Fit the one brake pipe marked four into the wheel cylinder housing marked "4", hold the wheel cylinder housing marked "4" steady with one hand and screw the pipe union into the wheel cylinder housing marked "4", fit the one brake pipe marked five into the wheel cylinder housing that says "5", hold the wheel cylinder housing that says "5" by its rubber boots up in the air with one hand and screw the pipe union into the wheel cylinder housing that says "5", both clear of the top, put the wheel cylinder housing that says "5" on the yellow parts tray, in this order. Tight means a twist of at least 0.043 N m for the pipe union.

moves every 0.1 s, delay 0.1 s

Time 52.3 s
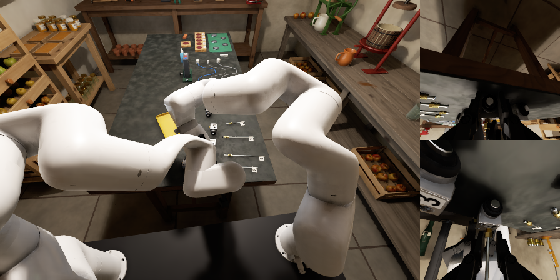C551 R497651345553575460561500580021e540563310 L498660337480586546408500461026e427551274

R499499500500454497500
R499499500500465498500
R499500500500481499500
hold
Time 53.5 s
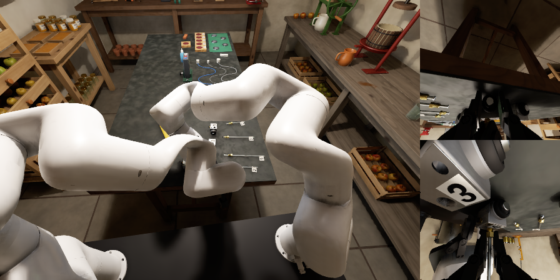C551 R497651344551573455566500575010e539564311 L498660337480586546408499462026e427551274

R500500500499545500500e516493505
R500500501499545500500
R500500501499545500500
R500500501500545500500
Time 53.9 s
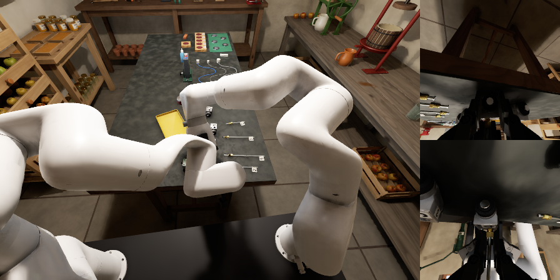C551 R496651344512573433598501519010e547560311 L498660338480586546408499462026e427551274

R500500501500546500500
R501500501499544500500
R501500501499536500500
R502500501500525499510
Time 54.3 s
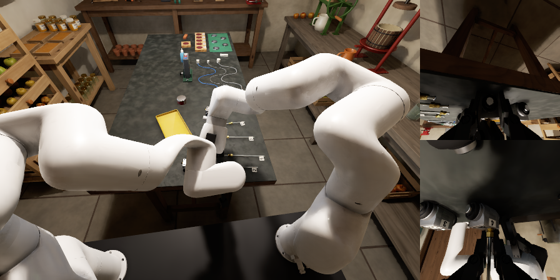C551 R496651344471572437591501459010e560553303 L498660338480586546407499462026e427551274

R501500501500504499500
R501500501500483499500
R499500499501464499500
R501500499501452499500
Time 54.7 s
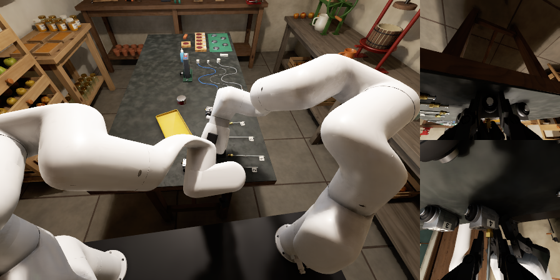C551 R496651344483573434597500475021e556555306 L498660338480586546408500462026e427551274

R500500500500446499500
R500501500499448499500
R500500500499456499500
R500500500500468499500
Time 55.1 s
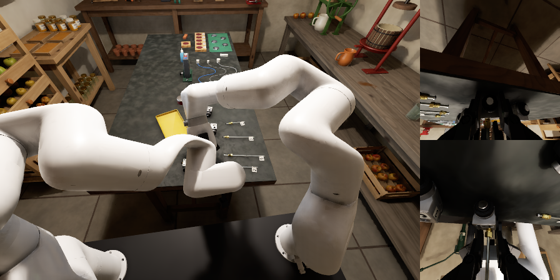C551 R497651344531573439589500546021e543563313 L498660338481587546408500462026e427551274

R500500501500482500500
Re493502497
hold
hold
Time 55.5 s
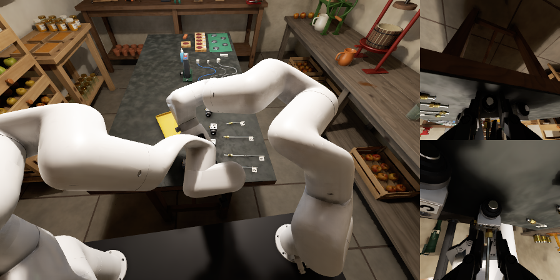C551 R497651344540573445581500559021e540564312 L498660338481587546408500462026e427551274

R499500500501504498500
R498500500502507496500
R498500500501506497500
R499499500500502499480
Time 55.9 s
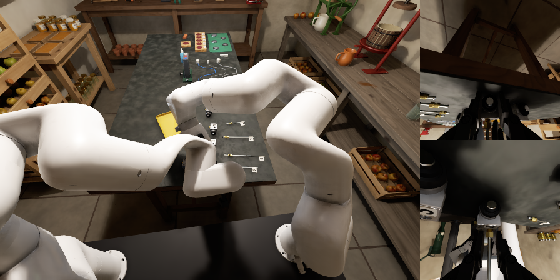C551 R496651344539573443584496553021e540564312 L498660337481587546408500462026e427551274

hold
R500500500
hold
R500500500500501500500
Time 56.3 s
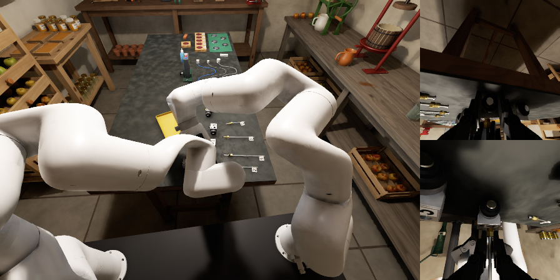C551 R496651345539572443585496553010e540564312 L498660337480587546408500462026e427551274

R500500500500507501500
R500500500500514501500
R501501500500520502500
R501501500500522502500
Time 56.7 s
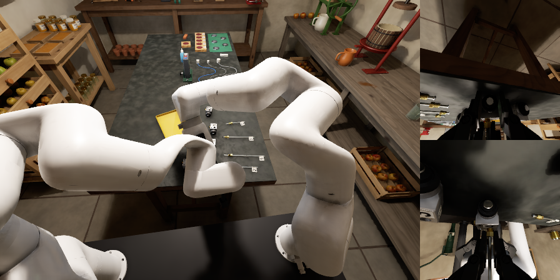C551 R496651345527573437593498537010e543562312 L498660337480587546408500462026e427551274

R501500500500518501500
R500500500500512500500
R500500501500506500500
hold
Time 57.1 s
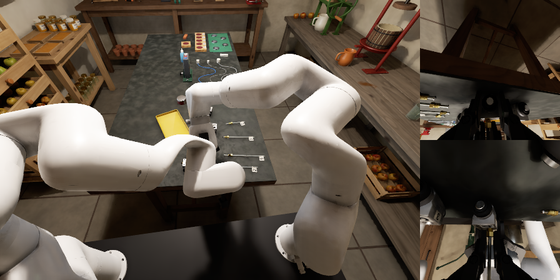C551 R496651344514573433598499520011e546560311 L498660337481586546407499462026e427551274

R501500500500501500500
hold
hold
R500500501500501500510 L500501500500499499513
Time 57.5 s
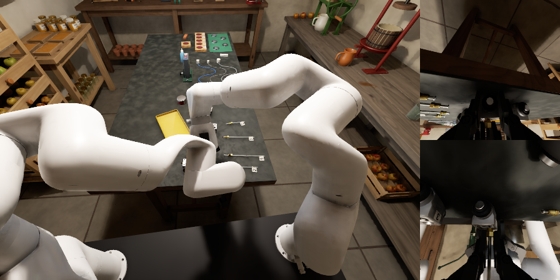C551 R496651344514573433598499519011e547560311 L498660337481586546407499462026e427551274

R500500501500501500509
R500500500
hold
R499499500 L501498500
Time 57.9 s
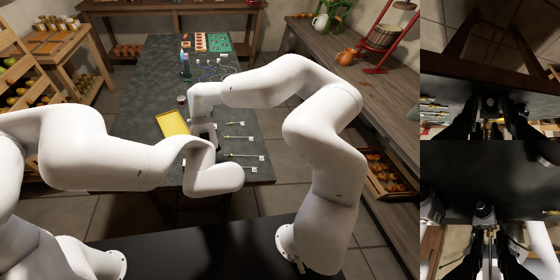C551 R496651345513573433598499518020e547560311 L498661337481587546408500462039e427551274

R498495504 L502494498500499500500
R496489509 L504488497500497500500
R493478516500499501500 L511482500499491499500
R491466522500498503500 L518481506498483499500
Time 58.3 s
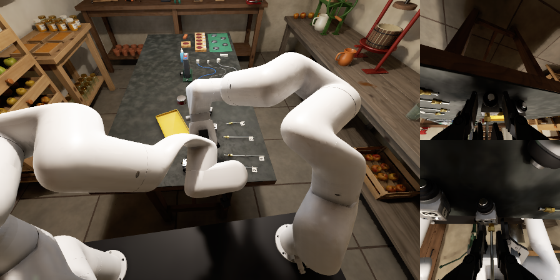C551 R494646348513573433598500519020e546561313 L500656337479587545410501456039e427551274

R491453524500498505500 L521486513496476498500
R492445523500497506510 L521493518496471498500
R493440520501495508500 L518497524496468497500
R496444515501495509500 L516501521496471496500
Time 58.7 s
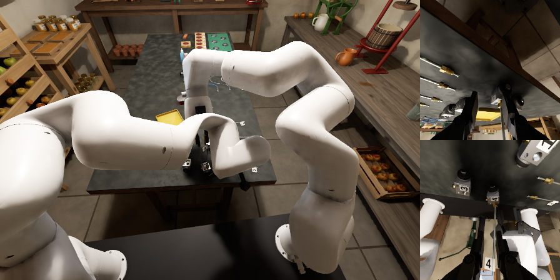C551 R491623358509575435597509524029e546563317 L509652344467590528435500424039e438558285

R497464508501497506500 L509500513498482497500e520512506
R499488503 L504500505e515503488
L501500499500500500500e512500481
Le510500481
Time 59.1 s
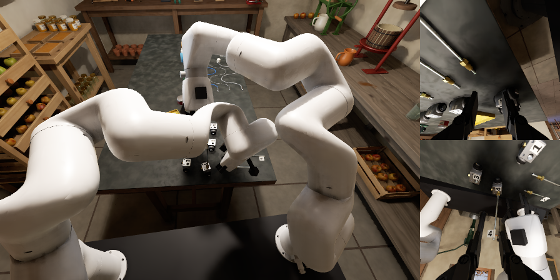C551 R490614360507577436596513526030e546564318 L511652347465591521448499414039e446561283

L499499500e510500482
Le511501481
Le512503480
Le513504480
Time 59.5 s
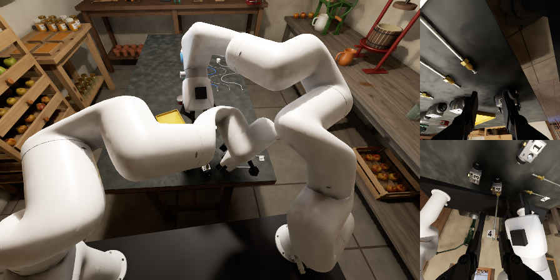C551 R490614360507576436596513526030e546564318 L511652347465591520448499415039e450561275

Le513505479
Le515508478
Le516510476
Le518513475
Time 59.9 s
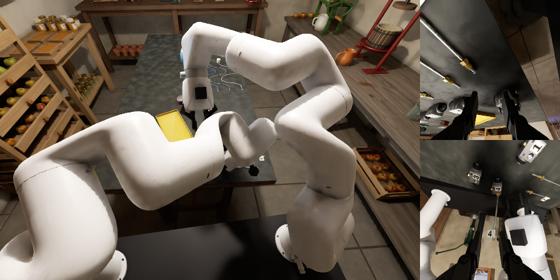C551 R490614360507576436596513526030e546564318 L511652347465592521448500415039e456564266

R500499500 L500500501500499500504e520516475
R500481503501497504500 L504500509500490499500e521519493
R500456507502495510500 L509500519499478496500e523523518
R501439509504493514500 L510500529498470495500
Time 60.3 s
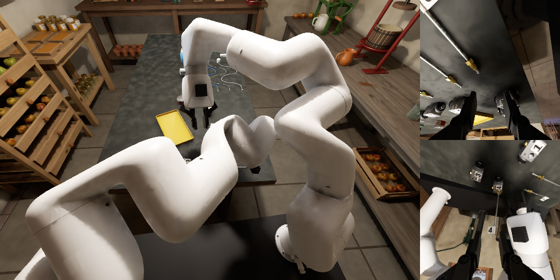C551 R490605362504578437593519530030e547564319 L513652351465593515462501408043e465572263

R503439507504492515500 L510501529498469494500
R504441503505492517500 L508500529499469494500
R508440503506492518500 L505499531499468493500
R510443500508492517500 L503498530500469494500
